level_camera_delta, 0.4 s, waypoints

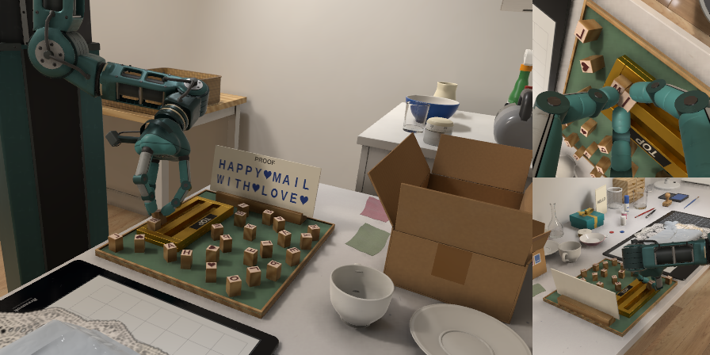R -171 339 726, 0 86 -51, 47 45 76, 14, tips 0 -11 149, 16 9 152, -14 8 152. Base. Camera 399, 3 35 94, 100 -8 0

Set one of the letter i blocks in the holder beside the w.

R498503501501500503486t500499500i493495496m506496497 B500500500
